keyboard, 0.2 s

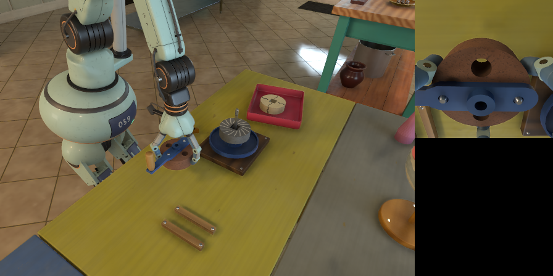R -68 566 615, 0 100 1, 89 0 45, 91, tips 0 -58 147, 46 26 147, -44 24 147. Base. Camera 638, 2 64 77, 100 -3 0

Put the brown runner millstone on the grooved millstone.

> d7 r47 w4 x15
